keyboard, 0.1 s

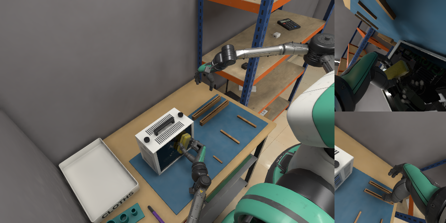R 117 669 799, 1 100 -1, -65 1 76, 62, tips 15 8 124, 24 85 126, 7 85 125, -10 41 66, -22 39 59. L 6 828 578, -63 -13 77, -70 -34 -63, 33, tips 14 -20 124, 23 -68 125, 6 -69 124, -10 -43 56, -22 -42 51. Base. Camera 957, -7 72 69, 100 10 0

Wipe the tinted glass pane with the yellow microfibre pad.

R> x1 L> a11 s10 x14
